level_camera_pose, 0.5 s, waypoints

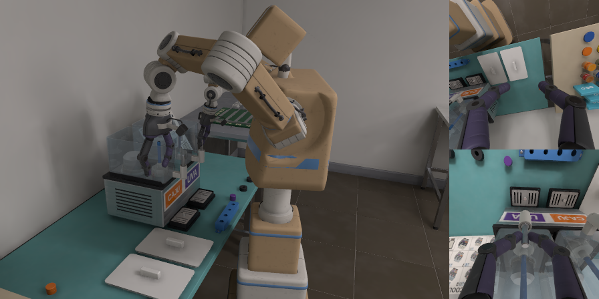R -86 571 1513, -20 98 7, -34 0 -94, 6, tips 0 -10 146, 0 13 146. L -166 394 860, -8 100 4, -50 0 -86, 48, tips 0 33 146, 0 -32 146. Base. Camera 868, 1 37 93, 100 -3 0
R479643628480598507466500406006t500500500i500500500 L458598465492600504450500414048t500500500i500500500 B500500500

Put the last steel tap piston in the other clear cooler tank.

R479644628480598507466499406000t500512495i500482492 L459598465492600504450500414049t500500499
